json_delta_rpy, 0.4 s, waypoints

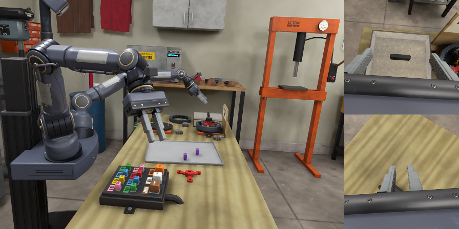R 448 -649 245, 30 -54 -78, -87 -49 0, 22. L 800 322 152, 72 -14 -68, -19 -98 0, 110. Base. Camera 411 -1292 472, 11 96 -25, 99 -10 5

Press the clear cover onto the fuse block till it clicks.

{"right": {"position": {"x": 0.1, "y": 0.0, "z": -0.1}}, "left": {"position": {"x": 26.1, "y": -5.9, "z": -54.3}, "rotation": {"roll": -0.5, "pitch": 0.1, "yaw": 0.0}, "grip": 0.73}}
